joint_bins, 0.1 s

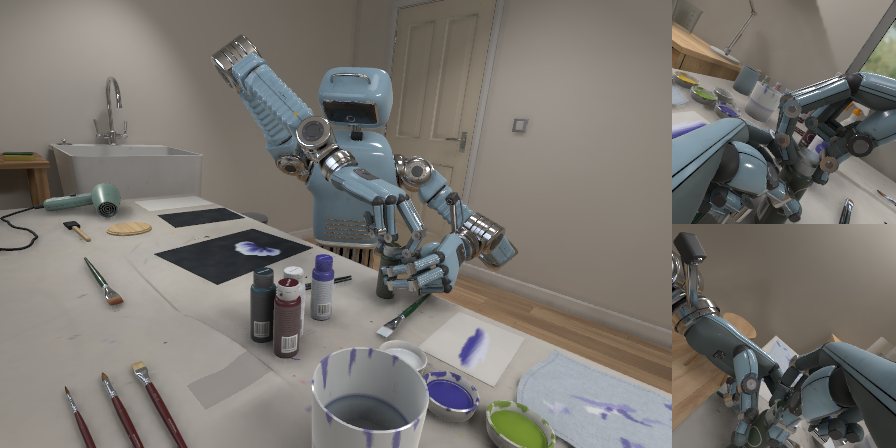R joints 158 57 -135 111 94 -5 38, 625 45 95, 5 6 -100, 64 76 8, 20, tips 16 69 127, 26 106 128, 6 105 127, -9 63 69, -20 61 60. L joints 42 51 -9 115 79 -41 57, 621 49 51, -20 -92 -34, -98 21 0, 27, tips 17 -69 126, 26 -113 127, 7 -113 127, -10 -64 57, -22 -63 51. Torso joints 133. Camera 1194 -71 293, -96 3 -27, 1 100 7

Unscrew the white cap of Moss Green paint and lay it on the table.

128 128 128 128 128 128 128 8 128 130 127 127 126 127 128 125 127 128 128 126 128 128 127 128 128 128 128 128 128 128 29 128 128 128 128 128 128 128 128 128 128 128 128 128 128 128 128
